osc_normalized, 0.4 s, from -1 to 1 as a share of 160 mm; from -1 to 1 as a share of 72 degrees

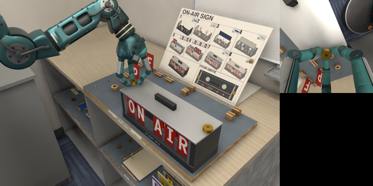R 530 36 153, -1 0 -100, -77 64 1, 25, tips 0 -21 151, 18 10 152, -18 10 152. Base. Camera 345 -598 555, 25 78 -57, 94 -34 -6

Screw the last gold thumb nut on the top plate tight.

[0.002, -0.004, 0.001, 0.001, -0.002, 0.436, 0.67, 0.000, 0.000, 0.000, 0.000, 0.000, 0.000, -0.006, 0.004, 0.000, 0.000, 0.000, 0.000]
